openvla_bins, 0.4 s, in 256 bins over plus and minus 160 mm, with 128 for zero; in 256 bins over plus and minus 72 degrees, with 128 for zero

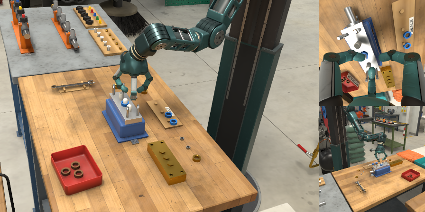R -91 -39 1283, -9 83 55, 90 30 -31, 36, tips 0 -26 136, 23 13 136, -23 13 136. Base. Camera 807, 9 -83 -55

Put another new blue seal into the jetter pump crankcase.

185 146 168 133 84 99 63 128 128 128 128 128 128 128 128 128 128 128 128
